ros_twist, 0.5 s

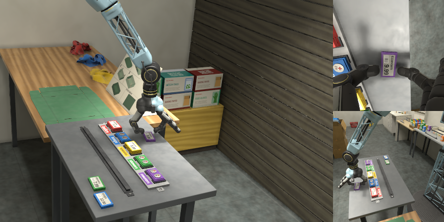R 807 -274 27, 5 -2 -100, 89 -45 5, 41, tips 0 -33 158, 30 125 157, 0 31 160, -30 125 157. Camera -317 -1491 846, 65 65 -39, 73 -68 10

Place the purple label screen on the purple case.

twist: {linear: {x: 0.003, y: -0.001, z: -0.025}, angular: {x: 0.00, y: 0.00, z: 0.00}}
gripper: {position: 0.040}
thumb: {thumb_x: 0.000, thumb_y: 0.003, thumb_z: 0.000}
index: {index_x: 0.000, index_y: 0.000, index_z: 0.000}
middle: {middle_x: 0.000, middle_y: -0.002, middle_z: 0.000}
ring: {ring_x: 0.000, ring_y: 0.000, ring_z: 0.000}
